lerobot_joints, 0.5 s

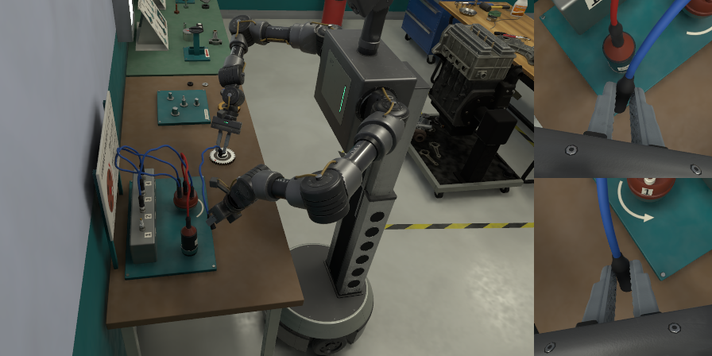R joints 79 45 -109 117 -31 -21 -103, 485 -151 175, 29 50 -81, 92 -38 10, 16. L joints 90 48 -115 110 -34 -20 -91, 567 246 205, 44 -31 -84, -76 -63 -16, 16. Torso joints 894. Base. Camera 693 1225 1251, -21 -72 -66, -97 21 8
{"right_j1.pos": 78.7, "right_j2.pos": 45.3, "right_j3.pos": -109.3, "right_j4.pos": 116.9, "right_j5.pos": -30.8, "right_j6.pos": -21.0, "right_j7.pos": -103.4, "right_grip.pos": 15, "left_j1.pos": 89.8, "left_j2.pos": 48.3, "left_j3.pos": -115.5, "left_j4.pos": 109.8, "left_j5.pos": -34.3, "left_j6.pos": -20.2, "left_j7.pos": -91.4, "left_grip.pos": 15, "t1.pos": 894.3, "forward.pos": 0.0, "left.pos": 0.0, "turn_left.pos": 0.0}

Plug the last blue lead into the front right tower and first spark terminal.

{"right_j1.pos": 64.9, "right_j2.pos": 37.7, "right_j3.pos": -100.3, "right_j4.pos": 98.7, "right_j5.pos": -4.3, "right_j6.pos": -10.2, "right_j7.pos": -112.6, "right_grip.pos": 0, "left_j1.pos": 78.0, "left_j2.pos": 47.3, "left_j3.pos": -106.4, "left_j4.pos": 84.9, "left_j5.pos": -5.9, "left_j6.pos": -0.6, "left_j7.pos": -100.3, "left_grip.pos": 0, "t1.pos": 895.0, "forward.pos": 0.0, "left.pos": 0.0, "turn_left.pos": 0.0}
